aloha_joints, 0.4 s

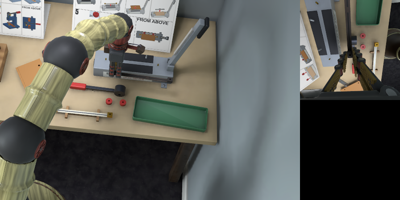R joints 42 32 33 66 1 48 -110, 541 -457 141, 2 0 -100, -92 39 -2, 15. Torso joints 286. Camera -391 -116 1665, 44 -24 -86, -30 -95 11
[0.736, 0.555, 0.583, 1.153, 0.017, 0.834, -1.912, 0.12, 0.286]

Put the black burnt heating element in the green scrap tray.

[0.861, 0.477, 0.653, 1.268, 0.005, 0.736, -2.000, 0.07, 0.286]
